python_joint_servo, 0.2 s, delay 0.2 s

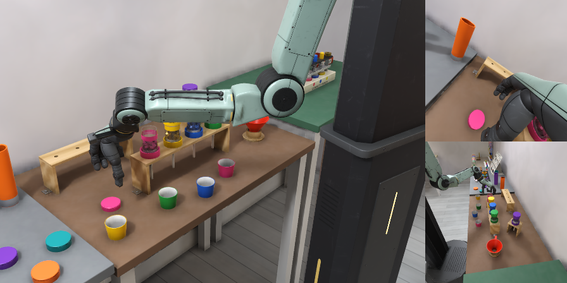R joints -65 7 86 -33 -75 63, 385 414 109, 0 -1 -100, 100 8 0, 85, tips 19 4 149, 31 108 150, 8 108 150, -13 49 79. Torso joints 825. Camera -603 738 733, 74 -49 -47, -54 -84 2
arm.servo_j([-1.129, 0.120, 1.497, -0.576, -1.312, 1.103])
arm.gripper.move(0.085)
arm.move_thumb(0.019, 0.004, 0.149)
arm.move_index(0.031, 0.108, 0.150)
arm.move_middle(0.008, 0.108, 0.150)
arm.move_ring(-0.013, 0.049, 0.079)
torso.move(0.825)

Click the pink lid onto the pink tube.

arm.servo_j([-1.123, 0.131, 1.294, -0.591, -1.090, 1.147])
arm.gripper.move(0.086)
